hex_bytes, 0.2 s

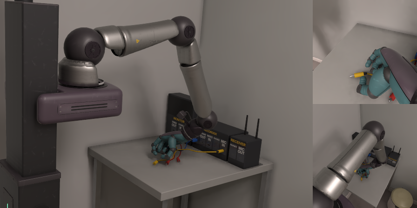R 43 535 1448, -42 84 -35, -64 0 77, 14, tips 18 26 106, 17 68 108, 6 43 74, -10 40 66, -22 40 59. Base. Camera 556, 2 22 98, 100 -7 0

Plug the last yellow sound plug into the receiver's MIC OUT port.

7D87FD8B17F47C67FADAD800800800800800800800800800800800800800800800800800800
